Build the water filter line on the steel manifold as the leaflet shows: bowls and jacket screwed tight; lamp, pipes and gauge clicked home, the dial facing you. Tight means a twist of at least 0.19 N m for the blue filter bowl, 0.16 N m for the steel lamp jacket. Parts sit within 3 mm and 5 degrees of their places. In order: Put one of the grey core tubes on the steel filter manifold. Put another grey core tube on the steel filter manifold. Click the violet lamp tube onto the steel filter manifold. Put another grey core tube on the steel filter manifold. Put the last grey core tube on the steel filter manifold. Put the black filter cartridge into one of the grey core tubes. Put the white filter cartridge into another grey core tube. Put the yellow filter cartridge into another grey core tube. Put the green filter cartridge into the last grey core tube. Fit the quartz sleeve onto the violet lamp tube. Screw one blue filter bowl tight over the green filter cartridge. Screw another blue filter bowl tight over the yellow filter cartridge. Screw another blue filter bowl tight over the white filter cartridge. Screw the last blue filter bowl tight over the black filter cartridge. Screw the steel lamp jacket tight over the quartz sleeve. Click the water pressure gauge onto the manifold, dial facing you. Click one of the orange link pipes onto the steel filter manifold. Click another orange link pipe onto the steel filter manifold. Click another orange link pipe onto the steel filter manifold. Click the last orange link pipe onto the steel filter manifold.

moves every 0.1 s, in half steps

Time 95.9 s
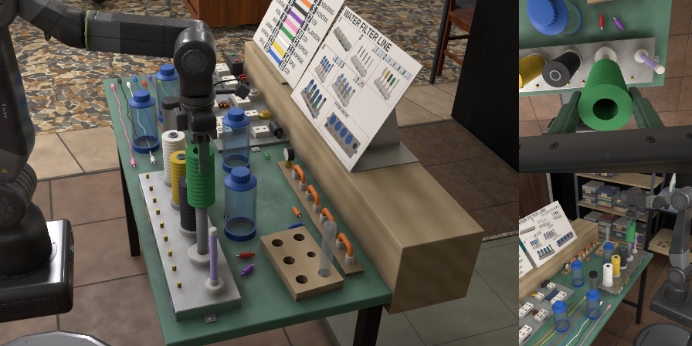C534 R474667510501600501531501405057e384586519

R497512497
hold
R499498501
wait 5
R499500501
hold
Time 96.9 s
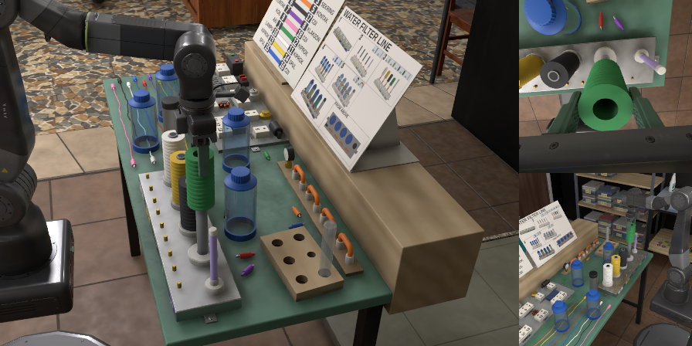C534 R474668510501600501531501405057e385586519

R499498501
hold
R499502501
R497508503499500499500
R496512504
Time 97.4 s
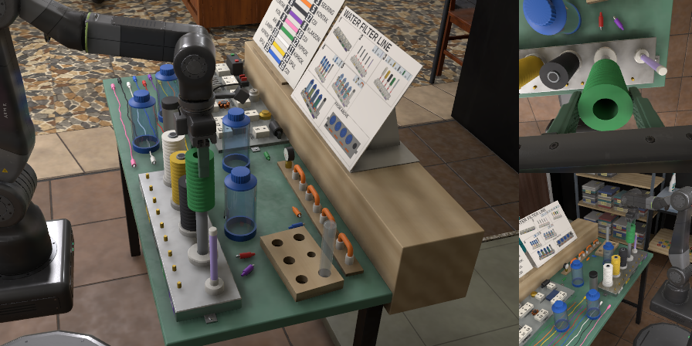C534 R474669510501600500531500405057e384586520

R497514503
R499516501
R499516501
R499524501
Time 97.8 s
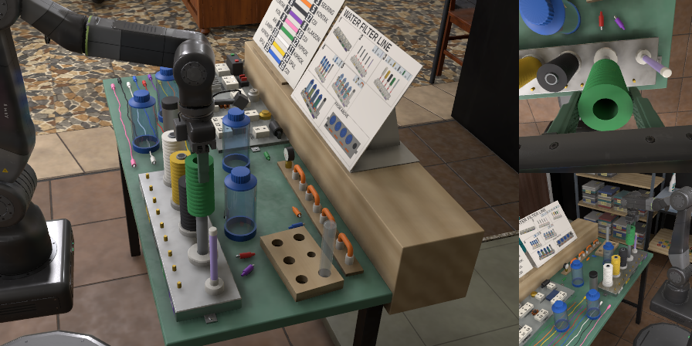C534 R474673510501600500531500405057e385586520

R500538500
R499554499
R497568500
R499572501
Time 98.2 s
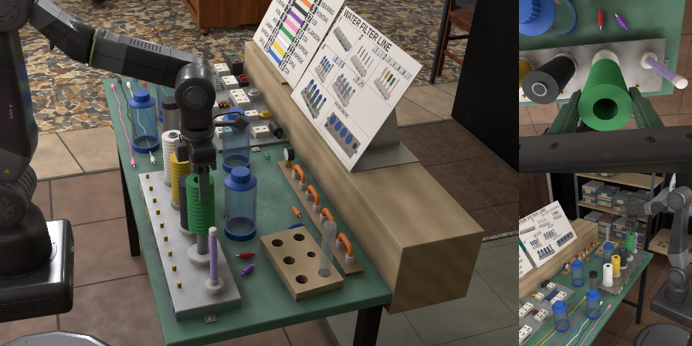C534 R474686510501600500531500405057e389587520

R500566500
R499554499
R497542500
R497530500
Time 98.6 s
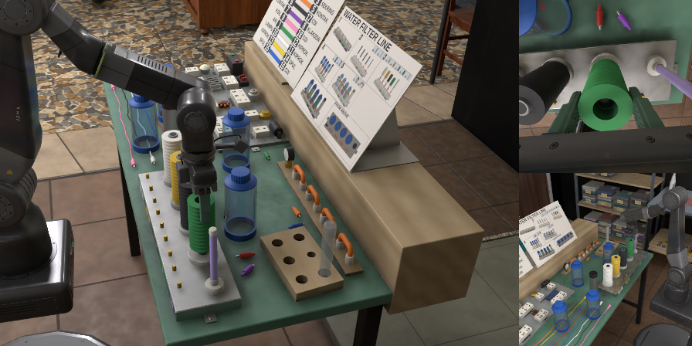C534 R474698510501600500531500405057e396589520

R497522500
R500516500
R499514501
R497510500
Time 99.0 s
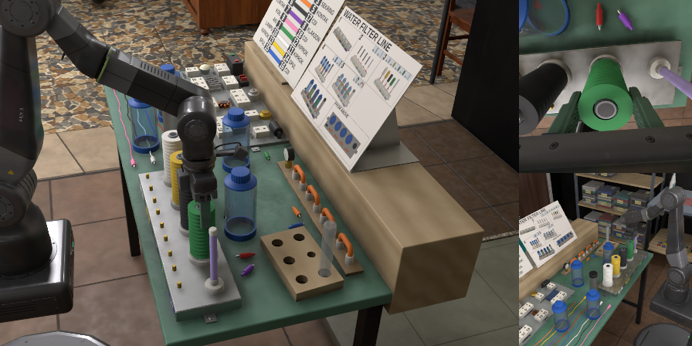C534 R474702510501600500531500405057e398589521

R497504500
hold
hold
R500500500500500500519
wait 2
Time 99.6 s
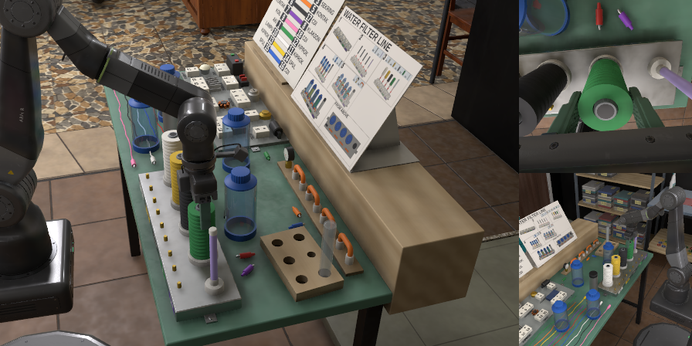C534 R474702510501600500531500405057e399590521

hold
hold
R497498500
hold
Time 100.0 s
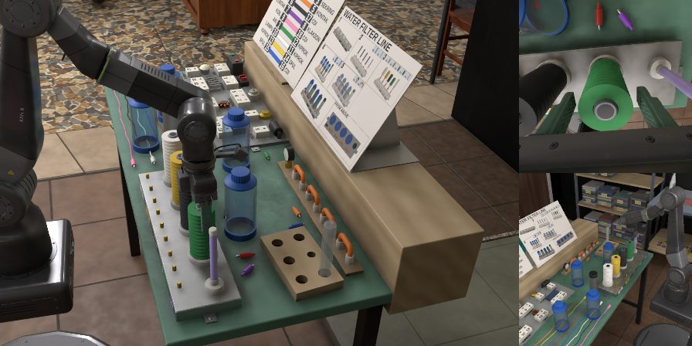C534 R474702510501600500531500405076e399590521

hold
hold
R499486501
R499470501
R499458501
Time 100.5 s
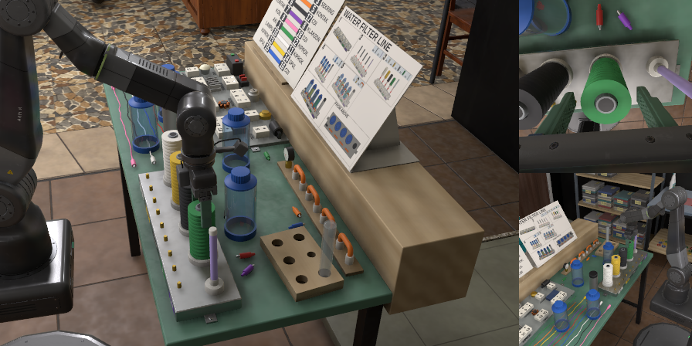C534 R474698510501600500531500405076e397589521

R500454500500500500470
R511460498
R526468496
R549478491
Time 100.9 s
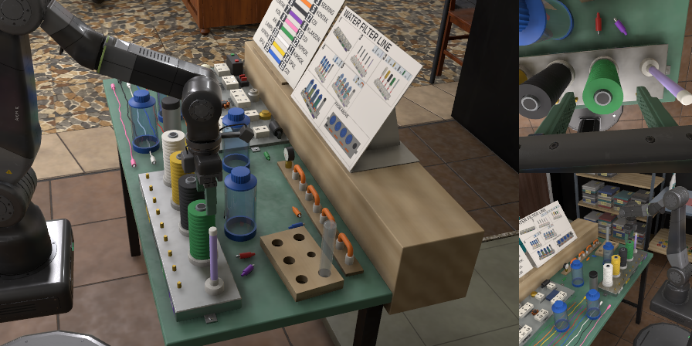C534 R478690510501600500531500405066e395589520

R568486489
R586492487
R596492486
R600492485
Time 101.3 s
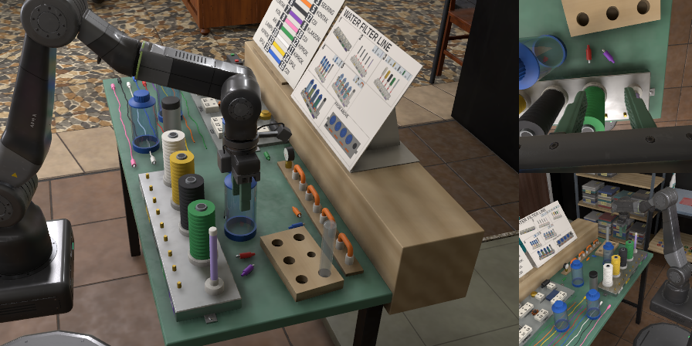C534 R498688507501600500531500405046e410594520

R598492483
R598492483
R598492483
R593492486
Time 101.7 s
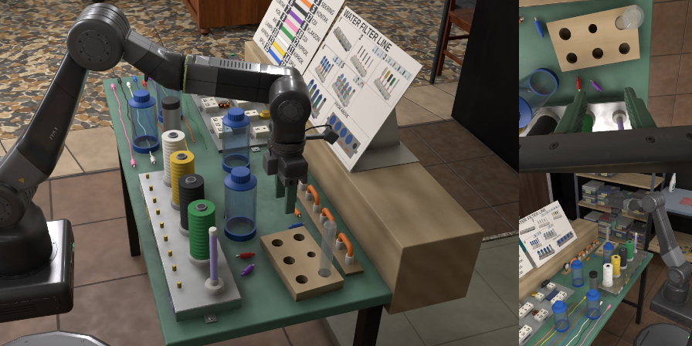C534 R520686503500600500531500405046e429604519

R586492487
R576494488
R564496490
R553502493
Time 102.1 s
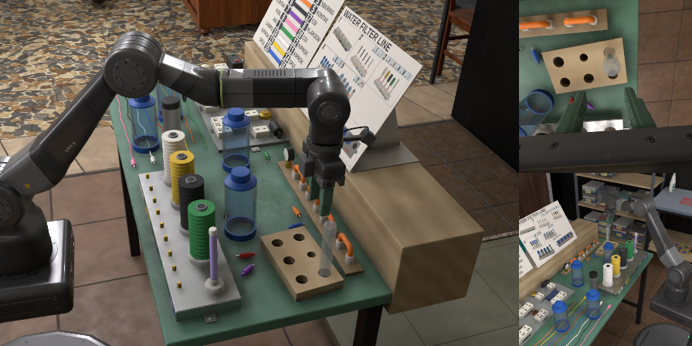C534 R536685501501600500531500405046e444617518

R540508493
R524512497
R510514499
R501508501
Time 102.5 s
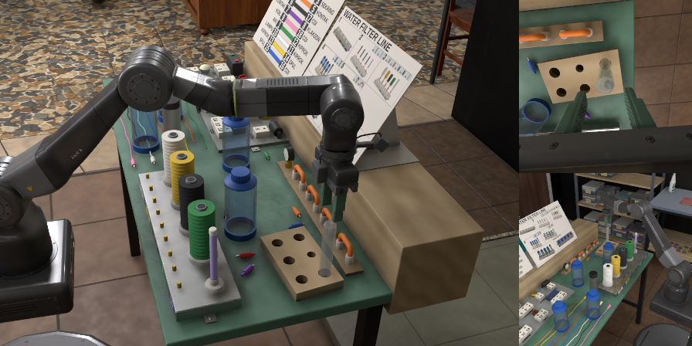C534 R541688500501600500531500405046e450624517

R499502501500500500500
hold
hold
R499510501
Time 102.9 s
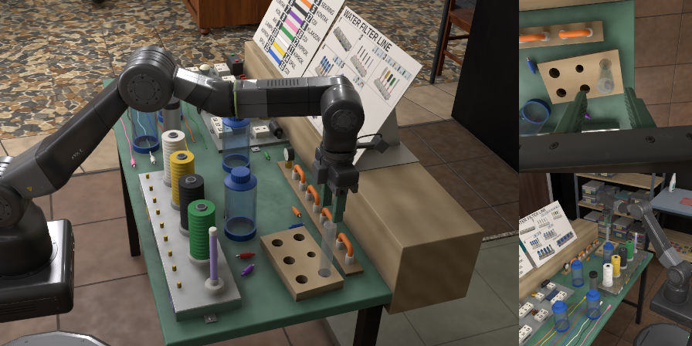C534 R541689500501600500531500405046e450624517

R499524501
R497540503
R497546503
R499544501
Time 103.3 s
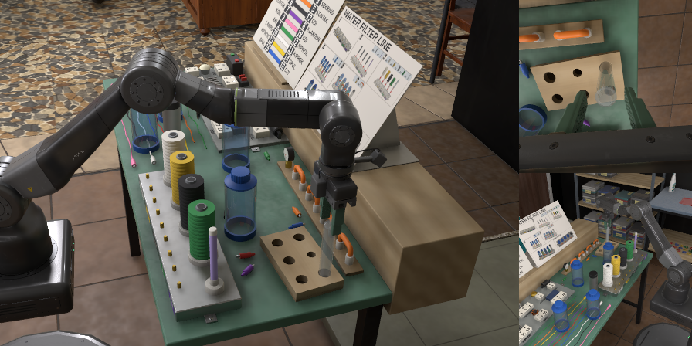C534 R541698500501600500531500405046e451625517

R497536500
R497528500
R497518500
R499510501
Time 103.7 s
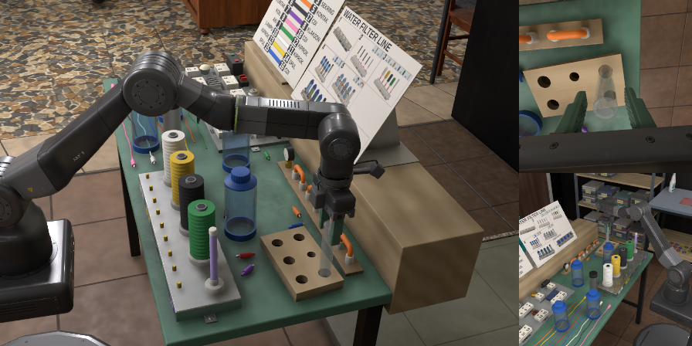C534 R541704500501600500531500405046e452626517

hold
hold
R497496500500500500478
hold
hold
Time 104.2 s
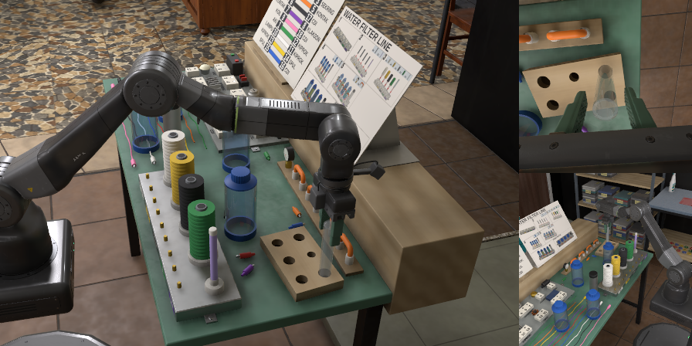C534 R541704500500600500531500405040e452626517

hold
hold
hold
R497484503
R497466503
